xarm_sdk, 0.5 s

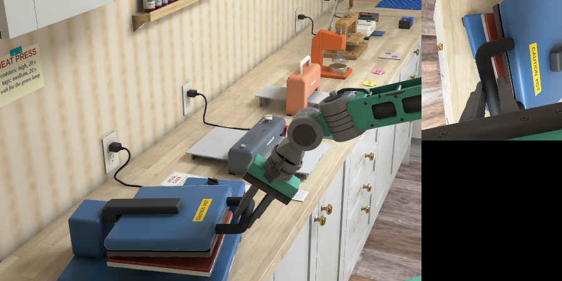R 452 -318 142, 42 -30 -86, 73 -45 51, 21. Camera 908 812 866, -30 -87 -40, -94 34 -3
arm.set_servo_cartesian([451.8, -318.0, 141.7, 149.1, 1.9, 57.3])
arm.set_gripper_position(165)

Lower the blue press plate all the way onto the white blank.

arm.set_servo_cartesian([448.9, -315.7, 107.4, 151.3, 1.0, 57.0])
arm.set_gripper_position(98)
